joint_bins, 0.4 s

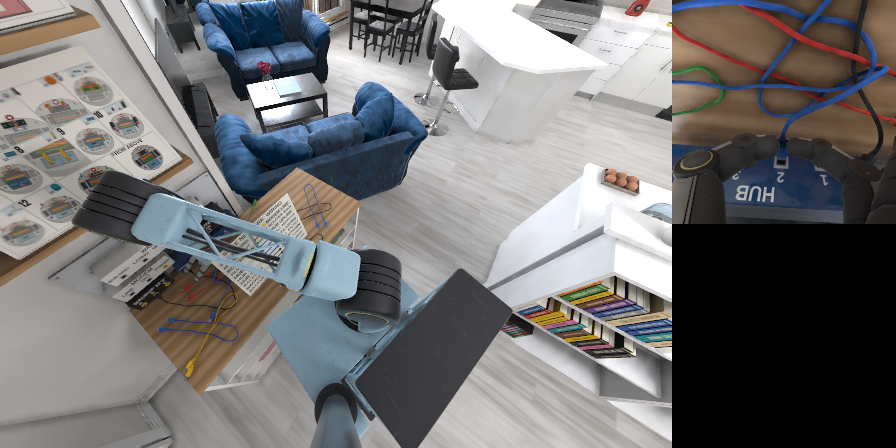R joints -39 67 -16 98 -50 -8 -18, 743 308 884, 37 8 -92, -24 97 -2, 7, tips 0 -17 159, 30 126 156, 0 13 161, -30 126 155. Torso joints 760. Base. Camera -7 158 1898, 41 -35 -84, -65 -76 0

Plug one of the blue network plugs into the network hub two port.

117 133 114 127 139 119 128 0 128 128 128 128 128 128 128 128 128 128 128 128 128 128 128 128
